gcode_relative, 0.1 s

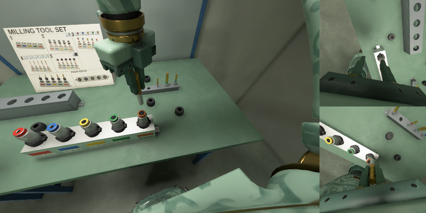R 422 -39 229, 1 0 -100, 57 -82 1, 15. L 431 394 248, 0 0 -100, 81 -59 0, 43. Base. Camera 194 -24 420, 59 -20 -78, -32 -95 0

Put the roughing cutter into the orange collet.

T1 G91 G1 X-3.7 Y1.1 Z-6.5 A0.0 B0.0 C0.0 S0.2
